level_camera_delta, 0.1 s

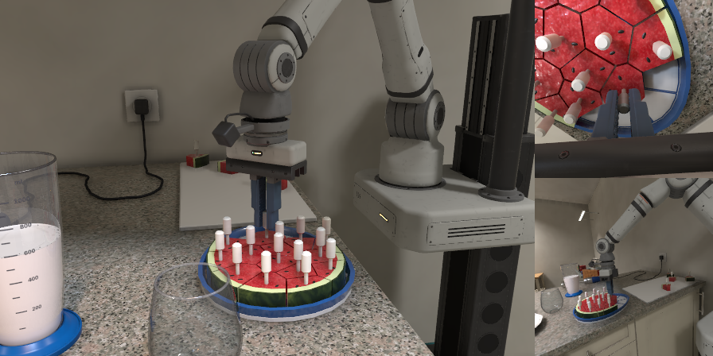R -4 258 670, 0 100 0, -86 0 52, 11. Camera 323, 0 28 96, 100 1 0

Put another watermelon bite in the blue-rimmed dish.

R500501500500501500511
